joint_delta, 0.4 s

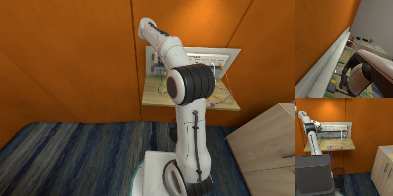R joints -20 25 65 -78 113 82, 704 59 1040, 28 -4 -96, -8 -100 2, 0, tips 23 56 154, 26 76 157, 9 64 89, -14 61 80, -31 59 73. Torso joints 353. Base. Camera 18 162 1418, 67 4 -74, 7 -100 0

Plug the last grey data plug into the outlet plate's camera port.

R502518475490508489500t503515492i503484490m500499501r500500500l501500500 B500500500
